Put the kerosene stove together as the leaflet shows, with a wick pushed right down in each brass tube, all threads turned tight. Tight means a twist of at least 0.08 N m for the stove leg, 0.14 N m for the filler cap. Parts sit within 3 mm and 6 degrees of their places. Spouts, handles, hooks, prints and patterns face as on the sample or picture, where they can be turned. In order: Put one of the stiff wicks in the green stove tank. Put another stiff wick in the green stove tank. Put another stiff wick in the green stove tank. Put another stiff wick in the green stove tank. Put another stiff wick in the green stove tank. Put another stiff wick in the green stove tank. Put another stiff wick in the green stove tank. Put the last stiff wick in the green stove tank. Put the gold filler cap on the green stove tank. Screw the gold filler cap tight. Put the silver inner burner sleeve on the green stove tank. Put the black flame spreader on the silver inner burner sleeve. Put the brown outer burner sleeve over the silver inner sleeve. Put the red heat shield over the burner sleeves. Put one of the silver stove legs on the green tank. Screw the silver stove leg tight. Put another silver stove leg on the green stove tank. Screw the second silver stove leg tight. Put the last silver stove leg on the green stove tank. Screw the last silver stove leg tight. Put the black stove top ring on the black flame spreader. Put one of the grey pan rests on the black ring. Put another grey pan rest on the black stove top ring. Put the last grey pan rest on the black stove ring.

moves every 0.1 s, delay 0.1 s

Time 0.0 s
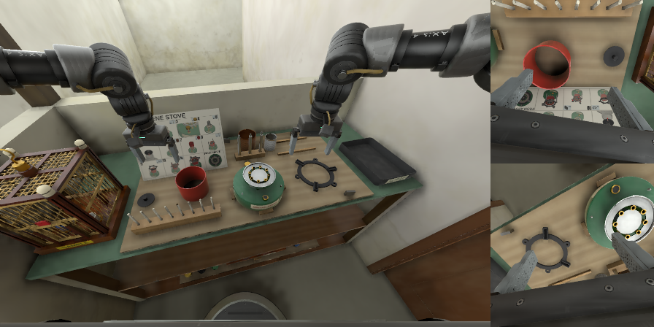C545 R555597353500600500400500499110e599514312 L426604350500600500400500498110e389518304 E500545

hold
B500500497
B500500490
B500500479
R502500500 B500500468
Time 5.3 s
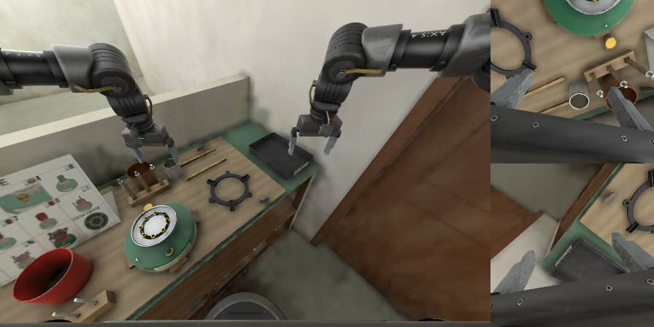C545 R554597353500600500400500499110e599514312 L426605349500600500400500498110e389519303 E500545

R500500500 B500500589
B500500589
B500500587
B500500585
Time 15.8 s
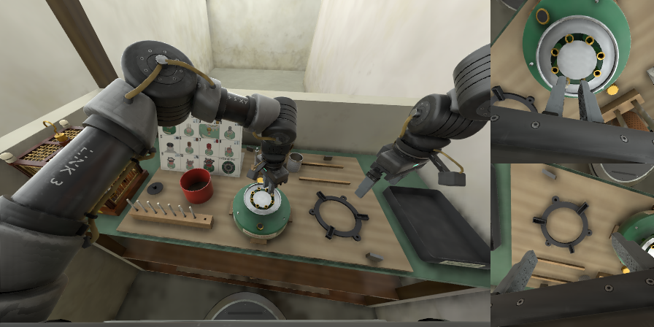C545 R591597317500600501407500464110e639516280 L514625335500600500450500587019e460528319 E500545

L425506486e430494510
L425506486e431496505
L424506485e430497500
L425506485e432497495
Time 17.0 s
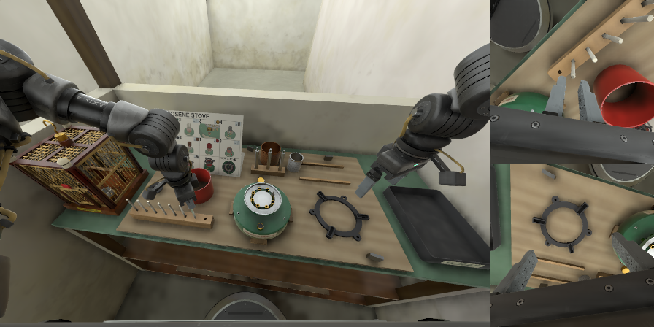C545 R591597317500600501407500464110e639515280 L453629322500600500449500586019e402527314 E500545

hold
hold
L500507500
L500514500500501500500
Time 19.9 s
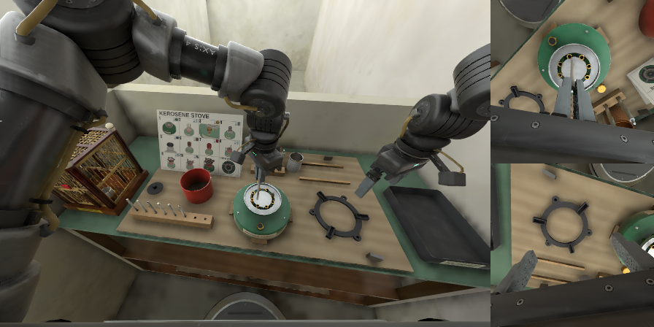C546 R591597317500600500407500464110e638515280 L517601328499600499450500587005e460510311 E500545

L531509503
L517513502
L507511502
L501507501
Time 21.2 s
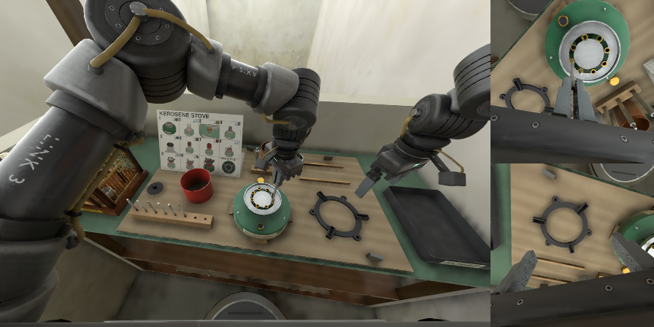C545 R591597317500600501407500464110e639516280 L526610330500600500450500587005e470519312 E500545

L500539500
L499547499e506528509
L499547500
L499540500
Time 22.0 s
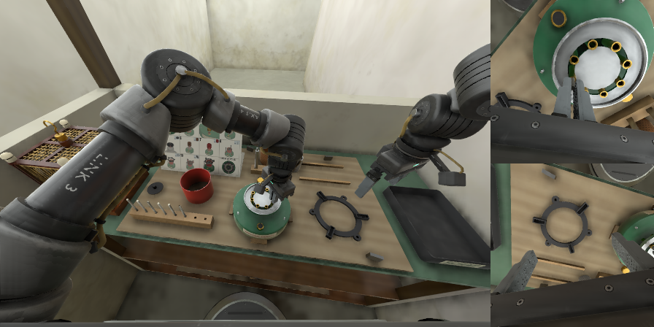C545 R591597317500600501407500464110e639516280 L526634330500600500450500587005e473535317 E500545

hold
hold
hold
L500506500500500500514
hold
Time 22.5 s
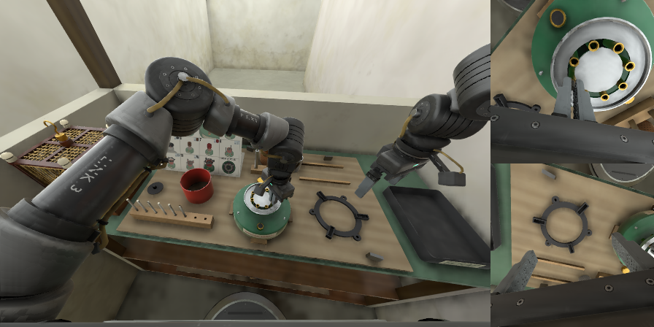C545 R591597317500600501407500464110e639516281 L526635330500600500450500587009e473536317 E500545

hold
hold
L499496500
L499490499
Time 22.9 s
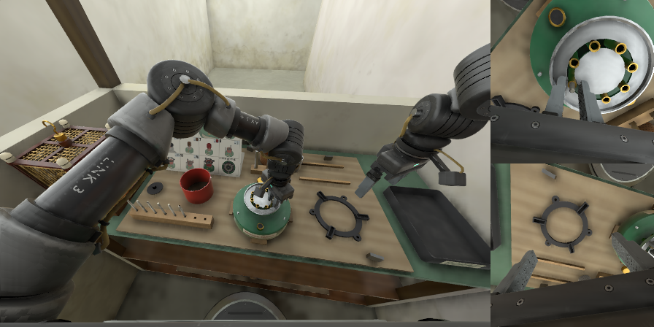C546 R591597317500600500407500464110e639515280 L526636329500600500450500587019e473536317 E500545

L498481499
L495472500
L486471500
L475479498
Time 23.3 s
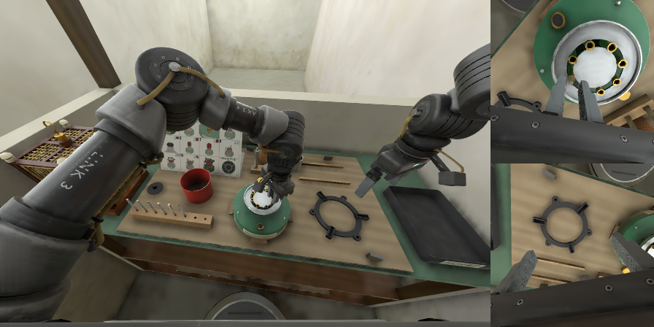C545 R591597317500600500407500464110e638516280 L524627329500600500450500587019e469530317 E500545

L459490497e462486508
L444498497e449489510
L432503497e440492510
L428506496e435496508
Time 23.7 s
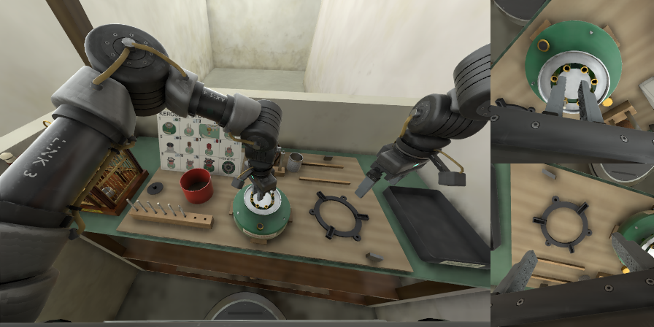C545 R591597317500600500407500464110e639516280 L505625328500600501450500587019e451525320 E500545

L426505495e433497504
L426505495e433497499
L427505495e433499495
L427505495e434499490
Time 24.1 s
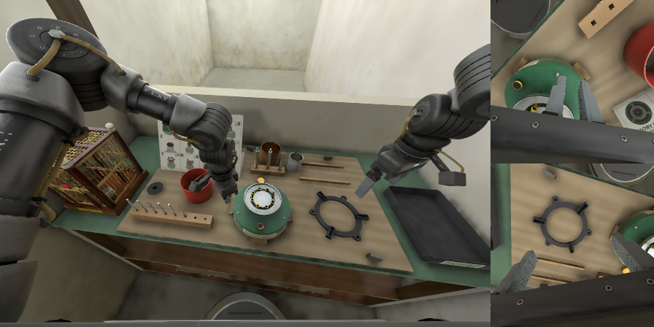C545 R591597317500600501407500464110e639516280 L477627326501600500450500587019e425524320 E500545

L431505496e438501487
L437504496e443501484
L446504496
L457503497
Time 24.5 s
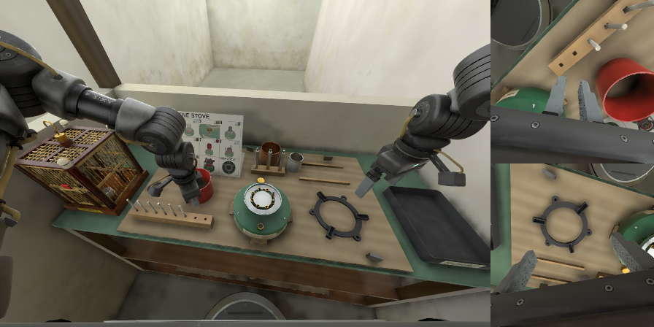C545 R591597317500600501407500464110e639516280 L453629324501600500450500587019e402525314 E500545

L468502498
L479501499
L488501500e488505495
L495500500e494504498
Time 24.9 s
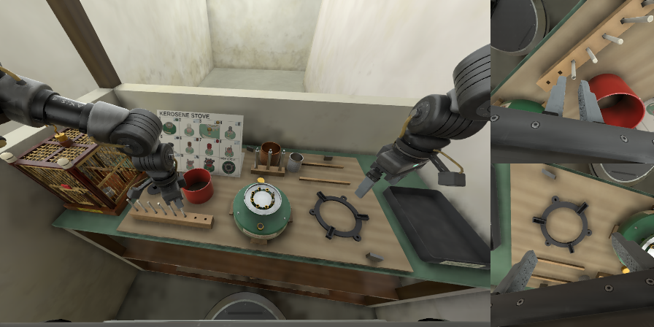C545 R591597317500600501407500464110e639515280 L443630323500600500450500587019e393526310 E500545

hold
hold
hold
L500507500
L500514500
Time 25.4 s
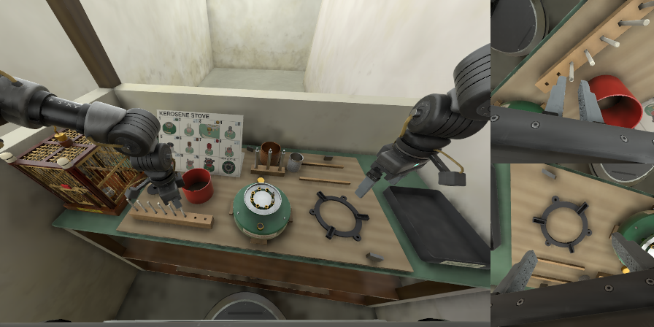C545 R591597317500600501407500464110e639516280 L443630323500600500450500587019e393528310 E500545

L500518499
L501515499500499500480
L501510499
hold
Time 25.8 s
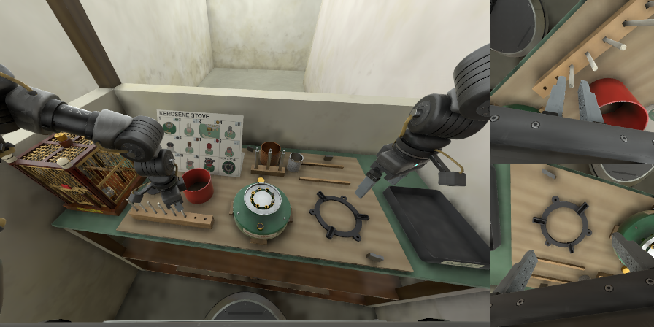C546 R591597317500600500407500464110e639516280 L443636323500600500449500586016e393532312 E500545

hold
L500499500
L500493500
L500485500
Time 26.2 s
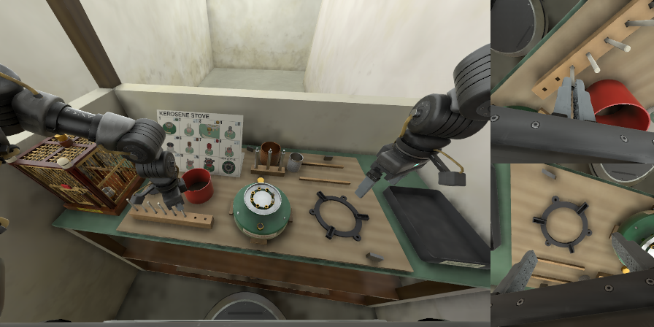C545 R591597317500600501407500464110e639516280 L443635323500600500449500586005e393532312 E500545

L500470500
L503459500
L513457503e510467491
L526463506
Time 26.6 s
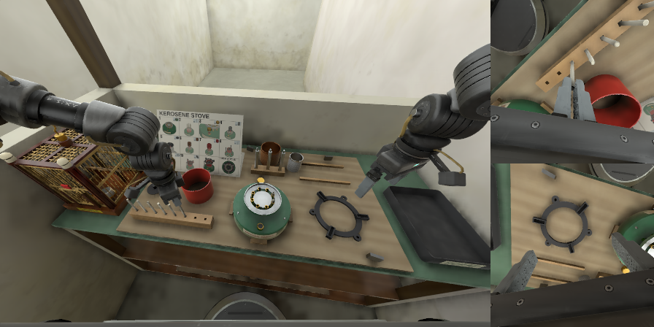C545 R591597317500600500407500464110e639516280 L444624323500600500449500586005e393522308 E500545

L544472511499500501500
L559477515
L569481517e564487516
L574480518e567488512
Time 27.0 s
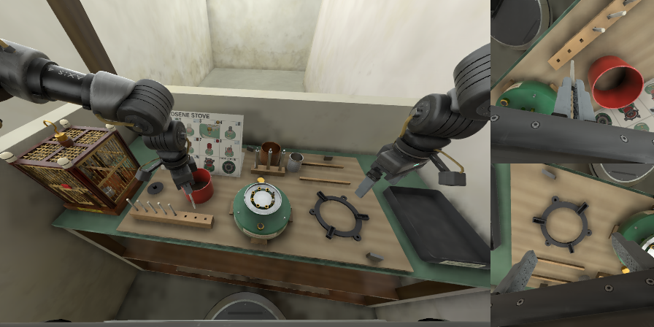C546 R591597317500600500407500464110e639515280 L464612328499600499449500586005e412515313 E500545

L574480518e568490508
L573480517e568493504
L574482518e570496500
L574485518e572500496
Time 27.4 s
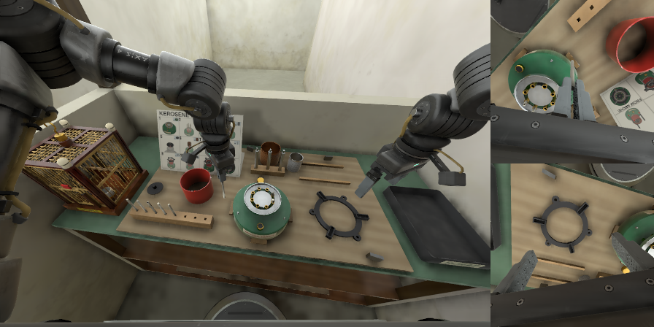C545 R591597317500600501407501464110e639516280 L489606335499600499449500586005e439512315 E500545

L569489517e568504492
L562493515e563507490
L548500512
L535507509
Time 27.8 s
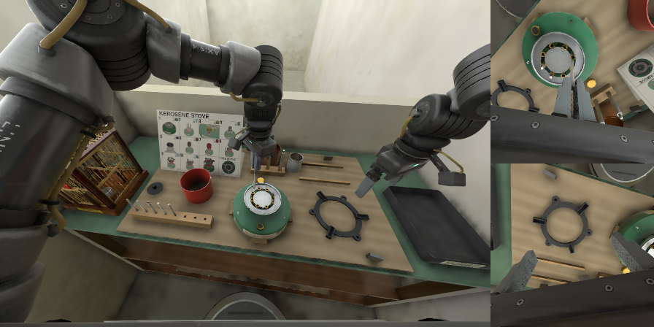C545 R591597317500600501407500464110e638515280 L515602341499600499449501586005e464515312 E500545

L520512506
L509512503
L502508501
hold
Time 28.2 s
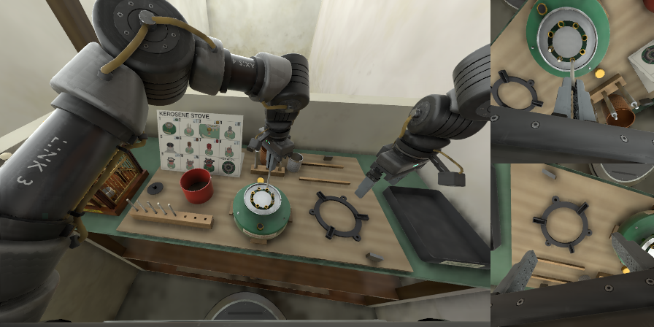C546 R591597317500600500407500464110e639516280 L522606343499600499449500586005e470519312 E500545

hold
L499500500
hold
hold
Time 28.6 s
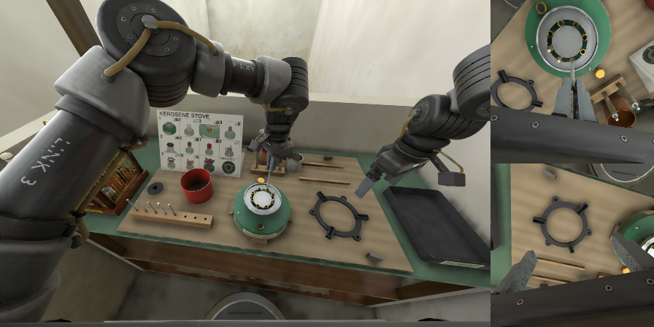C545 R591597317500600501407500464110e639516280 L522606343500600500449500586005e470519312 E500545

hold
L499500500
hold
L499500500
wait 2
L500504500
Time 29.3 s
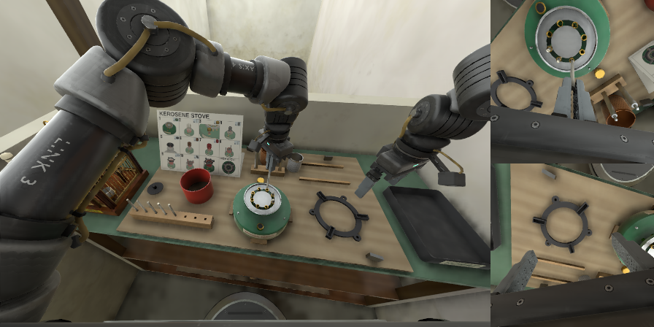C545 R591597317500600501407500464110e639516280 L522606344500600500449500586005e470519312 E500545

L501509500
L501515500
L500520500
L499529500
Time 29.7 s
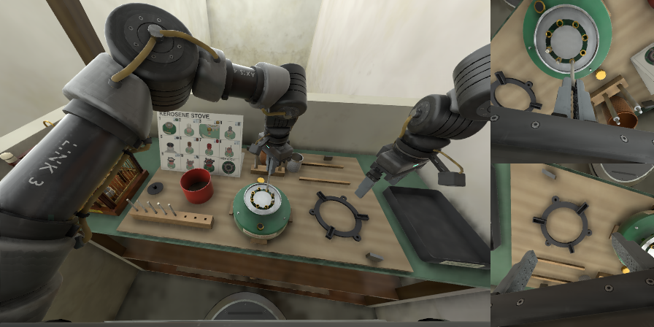C545 R591597317500600501407500464110e639516280 L522611344500600499449500586005e470522313 E500545

L499539499
L499546499
L499547500e504528507
L499541500
